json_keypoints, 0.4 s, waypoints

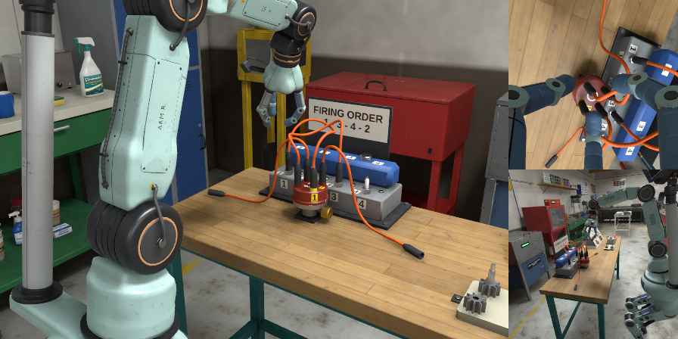R 456 60 1081, 17 30 -94, 98 -17 12, 41, tips 0 -28 147, 25 15 147, -24 14 146. Base. Camera -488 -601 1392, 74 57 -36, 61 -80 -2
{"arm": {"points": [435.6, 24.2, 1193.7, 425.7, 65.0, 1077.1, 485.6, 54.7, 1084.5], "thumb": [0.0, -28.3, 146.6], "index": [25.1, 14.6, 146.9], "middle": [-24.4, 14.5, 146.2]}, "base": [0.0, 0.0, 0.000]}

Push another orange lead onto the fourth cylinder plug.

{"arm": {"points": [453.6, 112.9, 1148.1, 436.0, 179.8, 1045.4, 489.7, 152.1, 1036.3], "thumb": [0.0, -28.6, 146.5], "index": [25.8, 15.0, 146.9], "middle": [-24.8, 14.9, 146.0]}, "base": [-0.3, 0.1, 0.000]}
